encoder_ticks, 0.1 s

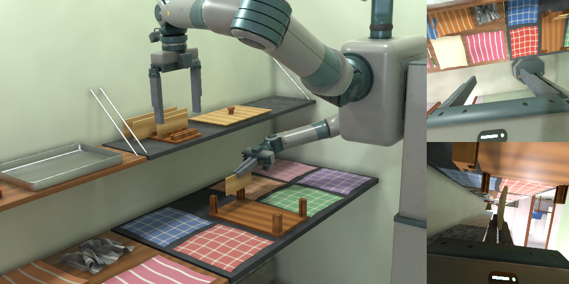R joints 43 33 -68 79 -42 45 -96, 589 10 165, 0 97 -23, -100 0 1, 5. L joints 21 116 -10 117 118 -89 19, 370 537 530, 1 -2 -100, -2 -100 2, 128. Torso joints 817. Base. Camera -551 1476 816, 63 -73 -27, -77 -64 -4
2532,2421,1270,2952,1569,2561,956,5,2283,3367,1939,3374,3393,1035,2262,128,817,0,0,2048

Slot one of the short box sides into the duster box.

2533,2421,1270,2952,1569,2561,957,0,2317,3346,1912,3377,3388,1038,2239,128,816,0,0,2048
